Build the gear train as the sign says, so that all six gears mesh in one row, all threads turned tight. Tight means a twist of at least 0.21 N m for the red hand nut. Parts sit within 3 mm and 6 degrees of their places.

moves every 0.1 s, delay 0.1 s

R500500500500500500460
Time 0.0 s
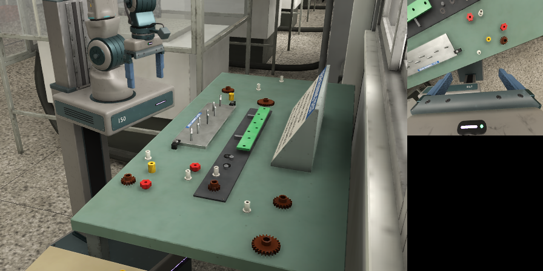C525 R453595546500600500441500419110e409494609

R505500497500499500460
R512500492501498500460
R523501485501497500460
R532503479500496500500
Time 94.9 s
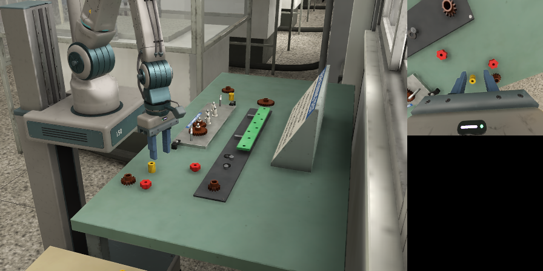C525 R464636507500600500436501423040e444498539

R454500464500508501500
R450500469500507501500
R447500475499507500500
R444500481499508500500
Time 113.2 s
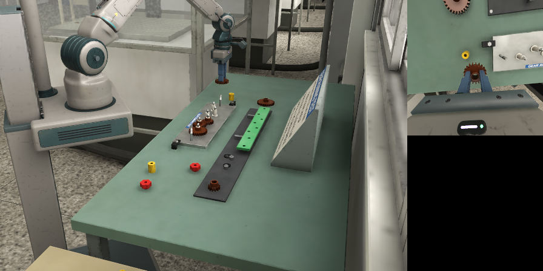C525 R513632664500600500466501406021e452523631

R484499442
R485500442499501500500
R485500442499501500500
R484500443
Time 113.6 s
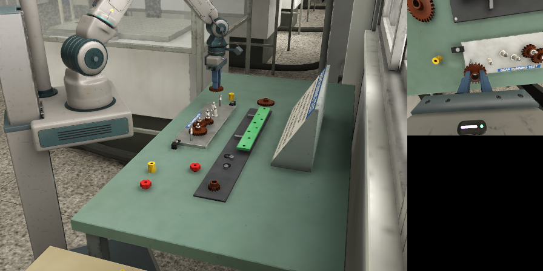C525 R507632641500600500465500406021e449512620

R484500443500501500500
R485502445
R487506451
R492516468
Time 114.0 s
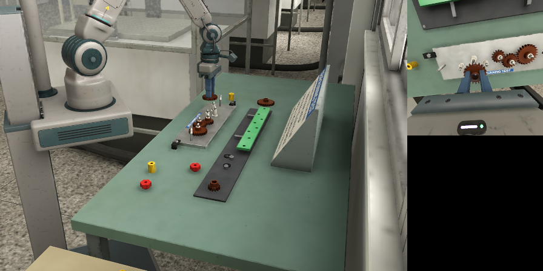C525 R501633618501600500464501407021e448505608

R496523486
R499522497
R500514500
hold
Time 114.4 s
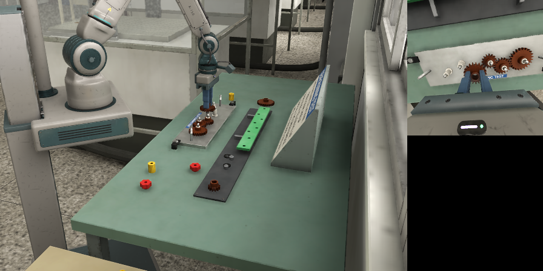C525 R499641612500600500464500407021e452507606

R500501500500501500500
hold
hold
R500500500
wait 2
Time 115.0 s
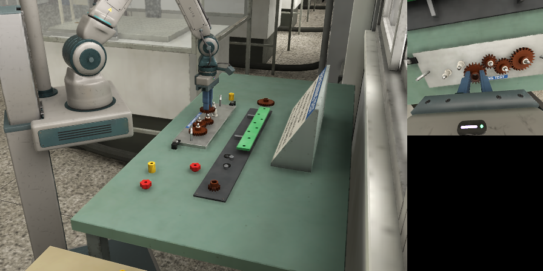C525 R499641612500600500464500407021e453508606

R500501500500501500500
R500502500500502500500
R500504500500503500500
R500505500
R500505500
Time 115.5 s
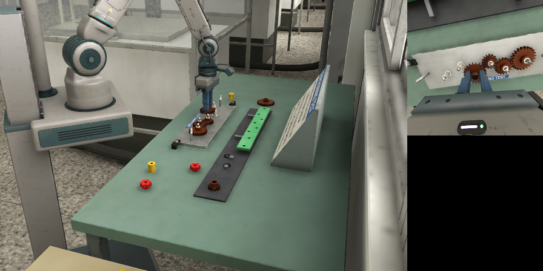C525 R499643612500600500461500408021e454509606

R500505500
R500505500
R500505500
R500505500
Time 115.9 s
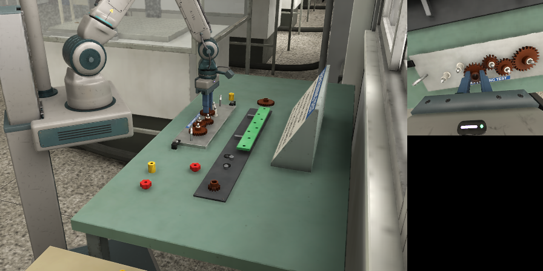C525 R499645612500600500461500408021e455510607

R500505500
R500505500
R500505500
R500505500
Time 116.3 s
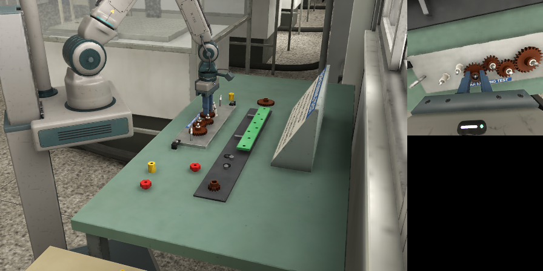C525 R499647612500600500461500408021e457511607

R500505500
R500504500
hold
hold
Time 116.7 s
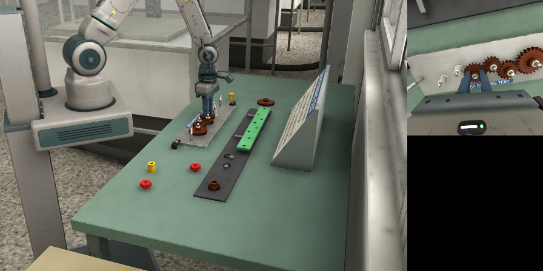C525 R499649612500600500461500408021e458512608

hold
R500499500500500500510
hold
R500498500
R500496500
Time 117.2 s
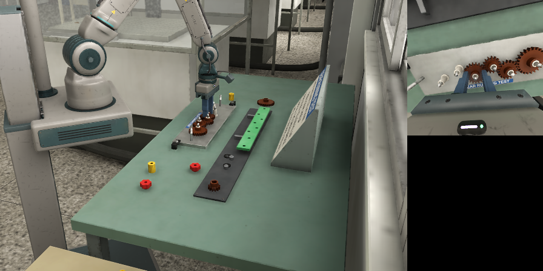C525 R499649612500600500461500408031e458512608

R500490500
R500483498e487490500
R500473492
R500469482500500500510
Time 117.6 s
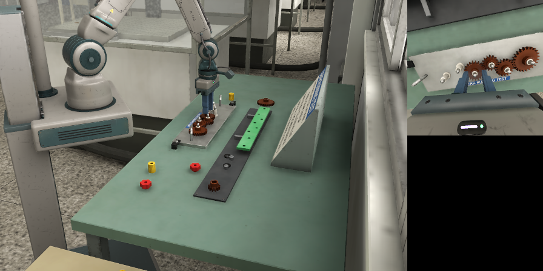C525 R499644612500600500461500408031e456510607

R501477464500499500500
R502490448
R502499440
R502501439500499500500
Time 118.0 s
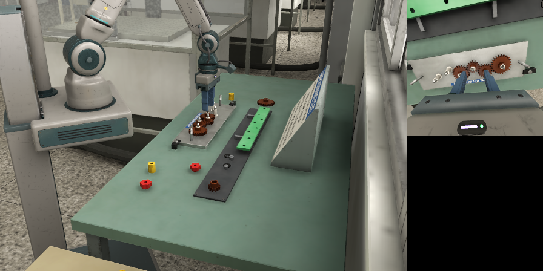C525 R500636596500600500462500408041e451504599

R501500439
R502500439500499500500
R502500439500499500500
R502500440
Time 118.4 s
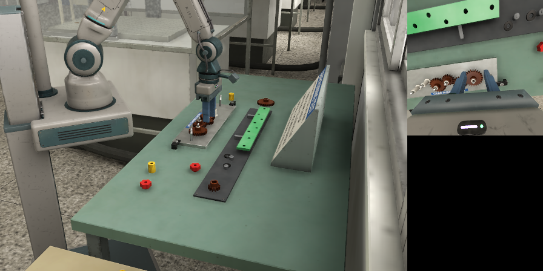C525 R500636571500600500463500407041e454503585

R502500440500499500500
R502500440
R502500439500498500500
R501500439
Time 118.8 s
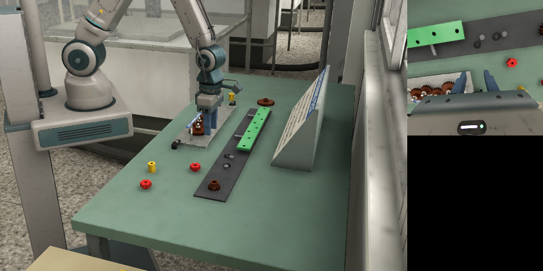C525 R501636546500600501464501407041e457505571

R501500439499499500500
R502500440
R502500440500499500500
R502501440500499500500
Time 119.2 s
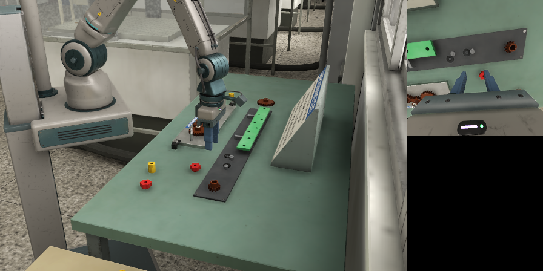C525 R502636522500600500466500406041e459508558

R502504442
R502507448499499500500
R501514461
R500519475500499500500
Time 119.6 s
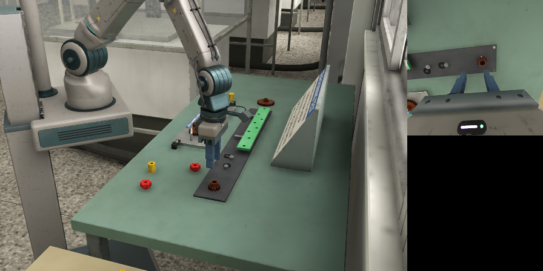C525 R503638499500600500467500406041e461515545

R500518489
R500513497
R501506500
R500502500
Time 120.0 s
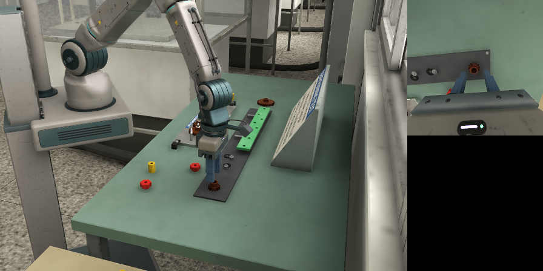C525 R503644494500600500468500405041e464521539

hold
hold
hold
R501509501
R502517501
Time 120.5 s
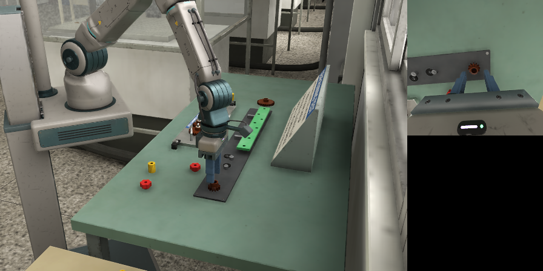C525 R503645494500600500468500405041e464521539

R502519501
R501512500
R500506501
hold
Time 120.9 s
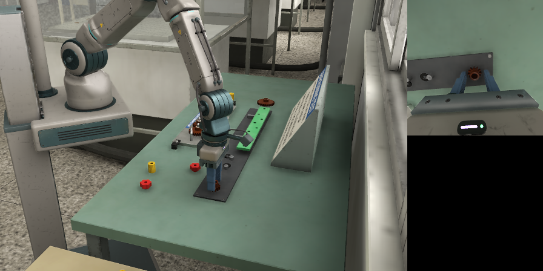C525 R503651494500600500468500405041e467525537

hold
R500500500500500500460
hold
hold
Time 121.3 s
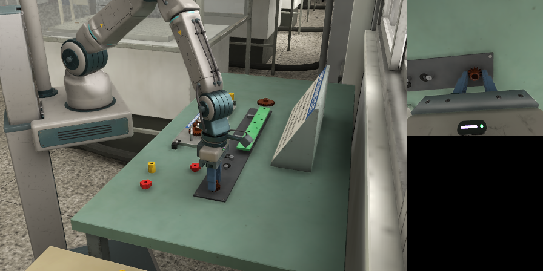C525 R503651495500600500468500405021e467525537

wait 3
R500491501
R500480503
R500469512500499500500
R500465522500498500500
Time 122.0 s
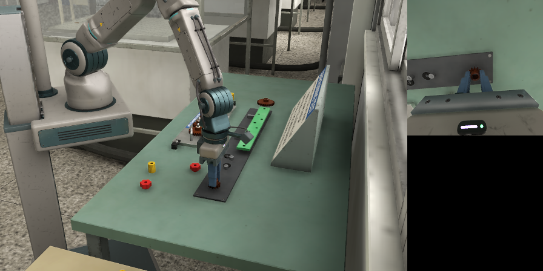C525 R503648495500600500468500405021e466523538

R501467536500498500500
R501472548500498500500
R502482556500498500500
R502490558500498500500
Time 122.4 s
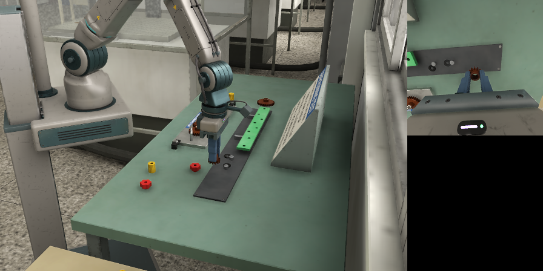C525 R504635508500600500470500405021e460512549

R501497559500497501500
R501498559
R501499560500498500500
R501500560501498500500
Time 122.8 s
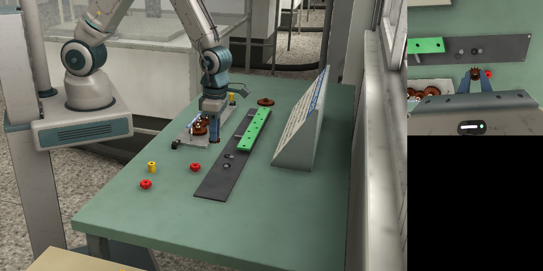C525 R504632532500600499473499404021e457506563

R502500559501497500500
R502500559
R502500560500498500500
R502500560500498500500
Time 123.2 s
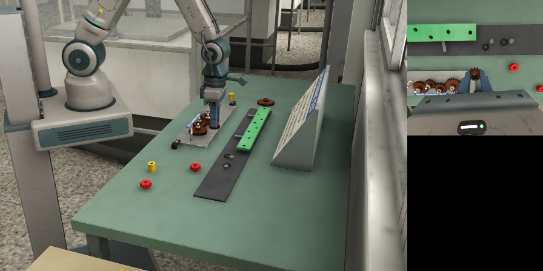C525 R505632557500600500476500403021e455503575

R501500559500497500500
R501500559e496500532
R501500559500498500500e496502533
R502500559500498500500
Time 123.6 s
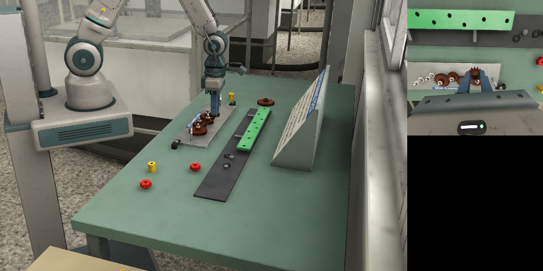C525 R505632581500600500479500402021e453503587

R502500559500497500500
R502500558
R501503556501498500500
R501507550501498500500
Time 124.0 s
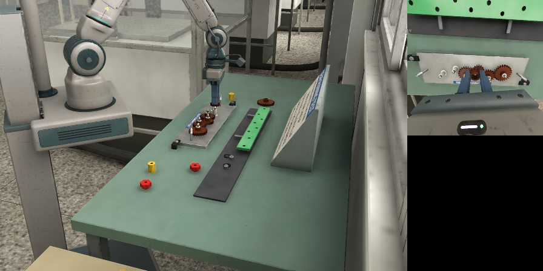C525 R506632605500600499482499402021e452505600

R501516533
R500523515500499500500
R501521503
R500514500
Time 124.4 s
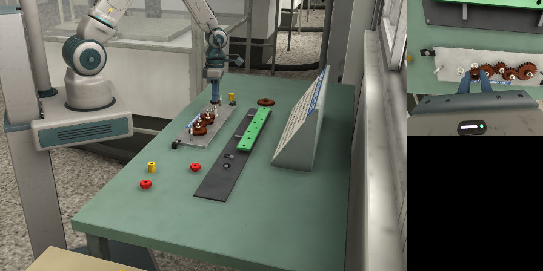C525 R506638620500600500484500401021e455509608

hold
hold
R501500499
hold
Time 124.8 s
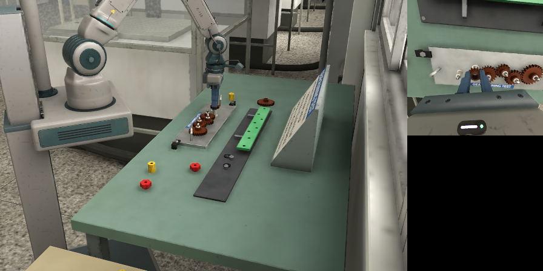C525 R506642620500600500485500401021e457511609

hold
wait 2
R500501500
R500503500
R500505500
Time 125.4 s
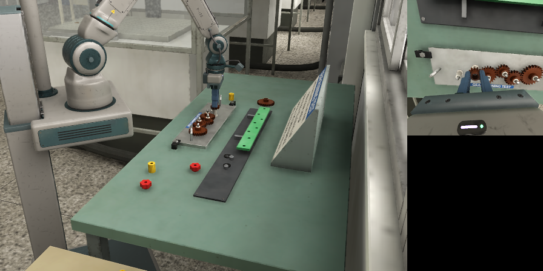C525 R506642620500600500485500401021e457512609

R501506499
R500506499
R500507500
R500507500
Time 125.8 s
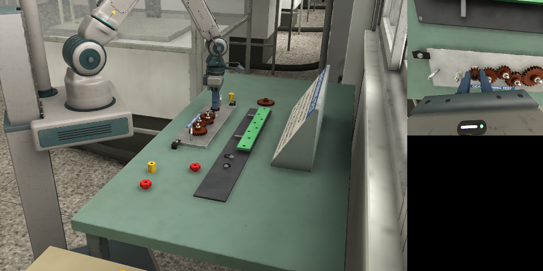C525 R506644619500600500485500401021e458513609

R500506500
R500505500
R500506500
R500506500
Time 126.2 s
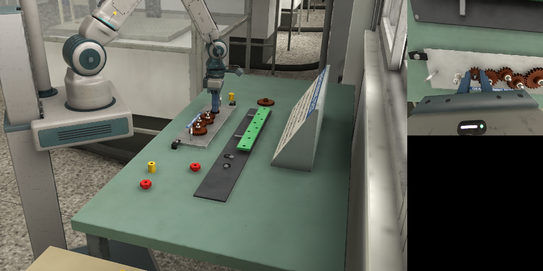C525 R506647619500600500485500401021e460514609

R500506500
hold
hold
hold
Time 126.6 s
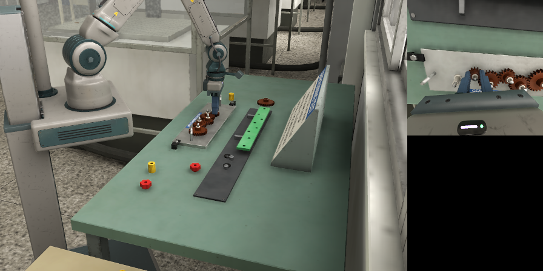C525 R506649619500600500485500401021e461516610

R500500500500500500510
R500499500500500500509
R500498500
R500496500
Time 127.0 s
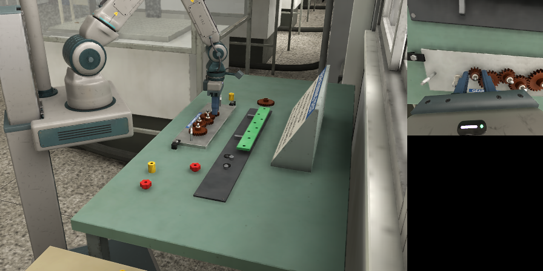C525 R506649620500600500485500401030e461516610

R500491500
R501483500
R506473504
R513468510500502500510
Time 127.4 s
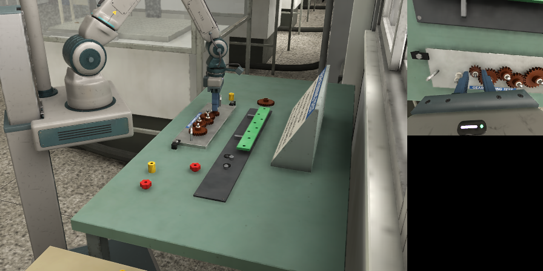C525 R507644620500600500485500401030e459513609

R528477521500503500500
R541490530500504500500
R548500535500504500500
R549501536500504500500
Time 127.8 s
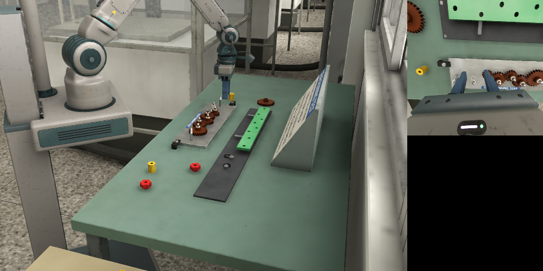C525 R519636629500600500480500402040e458514612

R548500536500504499500
R548500536500504499500
R548501536500504500500
R548502536501504500500
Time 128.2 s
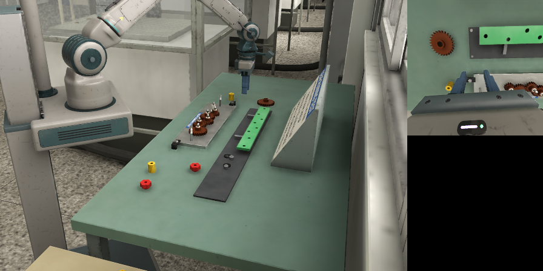C525 R539636643500600499475499403040e467528619

R547506534501504499500
R542511531501504499500
R530518522500503499500
R520522513500502499500
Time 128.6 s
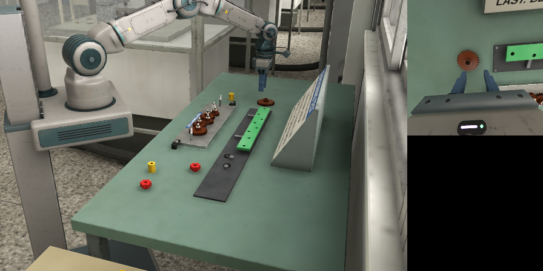C525 R556639657499600500469500405040e478551624

R510519506
R504513503
hold
R500501500
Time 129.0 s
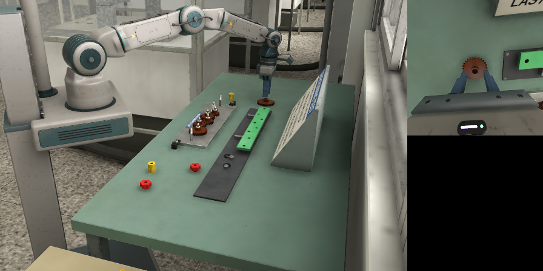C525 R560646659500600499468500405040e482565625

hold
hold
hold
R500509499
R500517499
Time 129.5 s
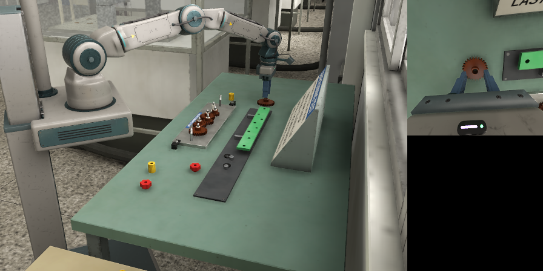C525 R560646659500600500468500405040e482564625

R500519499
R501513500
hold
R500502500
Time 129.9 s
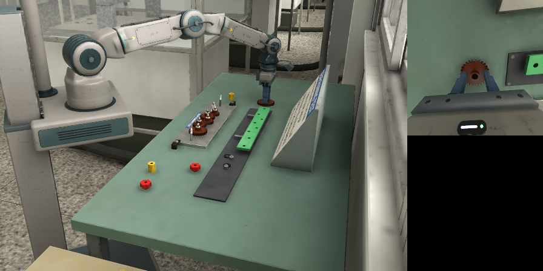C525 R560652659500600500468500405040e483568625

hold
R500501500500501500460
hold
R500501499
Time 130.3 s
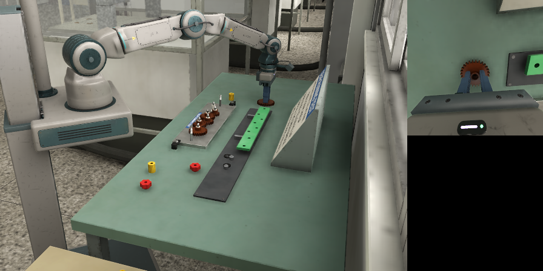C525 R560652659501600500467500405021e483569625

hold
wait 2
R499491499
R498481499
R492468496
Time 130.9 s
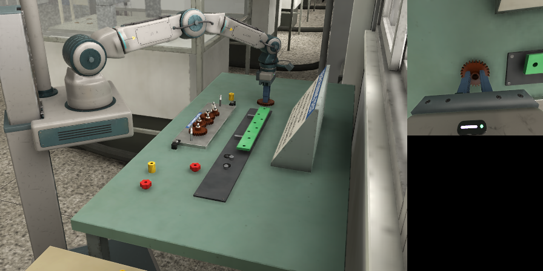C525 R560651659500600500467500406021e483568625

R483464491500501500500
R471463486
R460469480500502501500
R452477476500502501500
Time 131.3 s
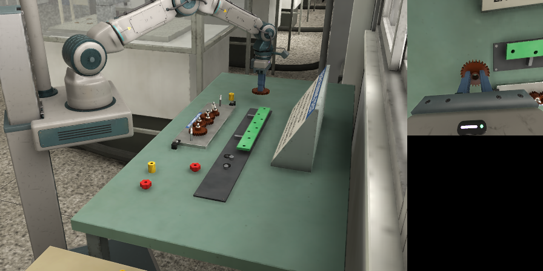C525 R551637655501600500466500406021e477549624

R449486474500502501500
R448493474499502501500
R448498474499502501500
R447500474e470465492
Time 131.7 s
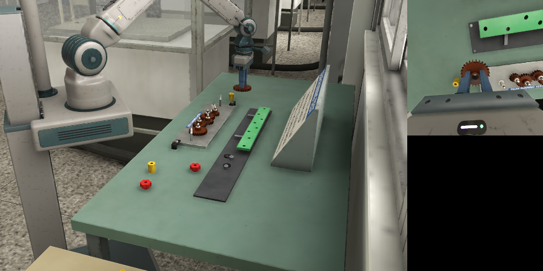C525 R531632644500600500464500407021e464526621

R447500474500502500500
R450502475
R456507478499502501500
R472517485
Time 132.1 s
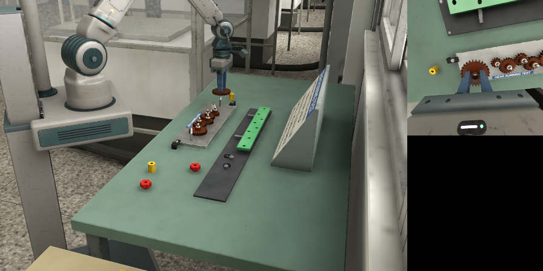C525 R510633634501600500462501408021e452512617

R487523493
R497521498
R500514500
hold
